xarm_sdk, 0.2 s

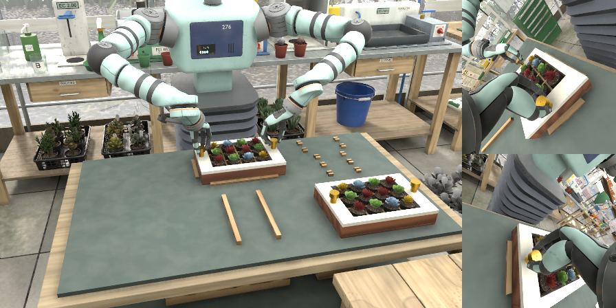R 430 -115 88, 0 0 -100, -77 64 0, 18, tips 12 22 105, 18 53 106, 3 52 105. L 429 117 87, 0 2 -100, 6 100 2, 18, tips 14 -23 104, 19 -54 106, 4 -54 105. Base. Camera 1549 -257 699, -85 18 -49, 21 98 0
right.set_servo_cartesian([430.1, -115.1, 87.7, -179.9, -0.2, -129.9])
right.set_gripper_position(187)
right.move_thumb(11.5, 22.4, 104.5)
right.move_index(17.9, 53.1, 105.6)
right.move_middle(3.4, 52.5, 105.1)
left.set_servo_cartesian([429.3, 116.8, 86.9, 179.0, -0.2, 176.8])
left.set_gripper_position(187)
left.move_thumb(14.3, -23.4, 104.1)
left.move_index(18.6, -53.5, 105.7)
left.move_middle(3.7, -54.0, 105.1)
base.move(0.0, 0.0, 0.0)

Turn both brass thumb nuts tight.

right.set_servo_cartesian([430.3, -115.8, 87.2, -179.9, -0.3, -156.9])
right.set_gripper_position(30)
right.move_thumb(13.6, 34.9, 101.7)
right.move_index(17.6, 46.0, 103.3)
right.move_middle(3.7, 47.7, 103.2)
left.set_servo_cartesian([429.5, 117.0, 87.3, 179.7, -0.6, 149.3])
left.set_gripper_position(32)
left.move_thumb(14.0, -32.7, 101.7)
left.move_index(17.6, -45.2, 103.4)
left.move_middle(3.9, -51.1, 104.0)
base.move(0.1, 0.0, 0.0)
